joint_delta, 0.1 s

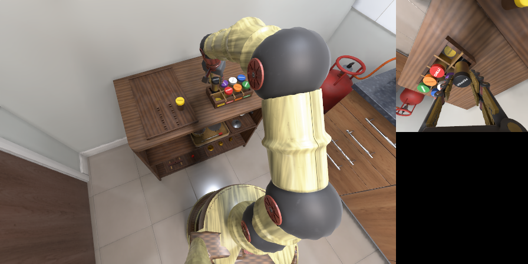R joints -13 10 33 83 -23 39 55, 693 86 885, 34 -17 -93, 44 90 0, 44. Torso joints 63. Camera 42 192 1535, 47 -1 -88, -2 -100 0

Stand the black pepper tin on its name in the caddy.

R497501503500492497509492
